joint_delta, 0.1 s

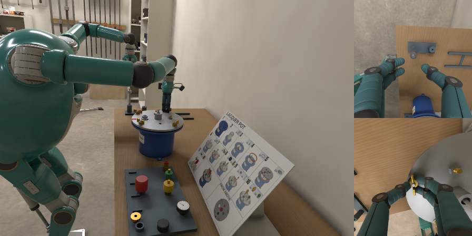R joints 103 25 -67 67 -97 94 -11, 554 23 181, 1 0 -100, -27 -96 0, 6, tips 0 -12 145, 12 13 147, -12 10 147. L joints 94 108 -74 115 -75 83 28, 395 423 249, 1 0 -100, 100 -1 1, 34, tips 0 26 145, 12 -25 147, -12 -25 146. Torso joints 434. Base. Camera 296 -1024 561, 27 89 -37, 96 -26 9

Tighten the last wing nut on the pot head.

R500496504490498504625494t500532479i500470484m500473484 L500500500500500500500499t500500500i500500499m500500500
